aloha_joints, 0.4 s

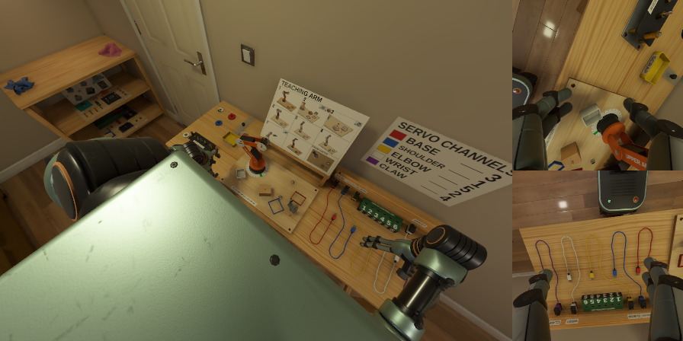R joints 5 0 107 0 -112 -90, 433 -237 221, 0 0 -100, 0 100 0, 126, tips 0 -75 146, 12 74 147, -12 74 147. L joints -36 54 96 37 -35 -136, 334 522 113, 40 10 -91, 80 45 40, 74, tips 0 46 145, 12 -45 146, -12 -45 146. Torso joints 945. Base. Camera 103 47 879, 38 34 -86, 66 -75 0
[-0.631, 0.949, 1.671, 0.646, -0.616, -2.382, 0.58, 0.000, 0.046, 0.145, 0.012, -0.045, 0.146, -0.012, -0.045, 0.146, 0.088, -0.001, 1.866, -0.002, -1.954, -1.571, 1.00, 0.000, -0.075, 0.146, 0.012, 0.074, 0.147, -0.012, 0.074, 0.147, 0.945, 0.000, 0.000, 0.000]

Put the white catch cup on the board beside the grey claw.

[-0.464, 0.887, 1.529, 0.882, -0.829, -2.436, 0.59, 0.000, 0.047, 0.145, 0.012, -0.045, 0.146, -0.012, -0.045, 0.146, 0.087, 0.000, 1.867, -0.002, -1.955, -1.571, 1.00, 0.000, -0.075, 0.146, 0.012, 0.074, 0.147, -0.012, 0.074, 0.147, 0.945, 0.000, 0.000, 0.000]
